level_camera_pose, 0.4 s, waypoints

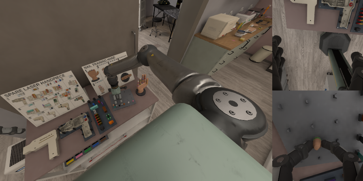R -168 711 457, 1 100 -4, 27 -4 -96, 12, tips 0 -17 144, 23 97 134, 0 13 146, -23 97 134. L -490 355 37, 0 100 0, 82 0 57, 126, tips 0 76 145, 23 -74 147, 0 -74 147, -23 -74 147. Base. Head -35 53. Camera 745, 0 80 60, 100 0 0
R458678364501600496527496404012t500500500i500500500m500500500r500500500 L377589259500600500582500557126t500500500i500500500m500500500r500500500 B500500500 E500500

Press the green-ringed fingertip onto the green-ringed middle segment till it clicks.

R460671365501600496527496404000t500507498i500491506m500488496r500491506 L378589259500600500582500557126
